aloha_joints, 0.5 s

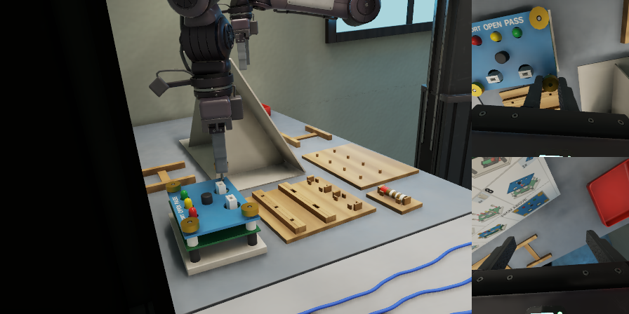R joints 0 -7 -9 106 -22 -108 31, 428 -111 212, 0 0 -100, 0 -100 0, 110. L joints 47 58 -77 79 -61 -16 114, 440 375 97, 0 1 -100, 18 -98 -1, 23. Torso joints 930. Base. Camera 334 938 322, 13 -93 -36, -99 -10 -9
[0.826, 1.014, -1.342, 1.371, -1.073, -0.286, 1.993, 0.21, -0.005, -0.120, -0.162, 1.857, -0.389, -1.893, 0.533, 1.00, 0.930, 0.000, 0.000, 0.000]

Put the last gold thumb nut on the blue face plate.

[0.812, 0.995, -1.347, 1.328, -1.046, -0.270, 1.958, 0.00, -0.003, -0.121, -0.161, 1.854, -0.389, -1.893, 0.532, 1.00, 0.930, 0.000, 0.000, 0.000]
